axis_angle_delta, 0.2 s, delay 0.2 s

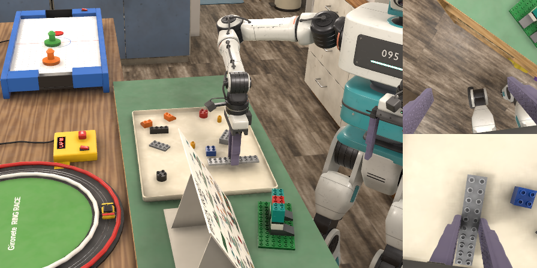R 368 -347 40, 0 0 -100, -69 -72 0, 31. L 414 151 253, 0 0 -100, 0 -100 0, 128. Base. Camera 1664 483 1042, -69 -51 -51, -60 80 2

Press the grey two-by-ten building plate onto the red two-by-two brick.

right position: 2.6 4.2 4.0; rotation: 0.01 0.01 1.00 13.6; gripper: 2.1
left position: 0.0 0.0 0.0
base: 0.0 0.0 0.0
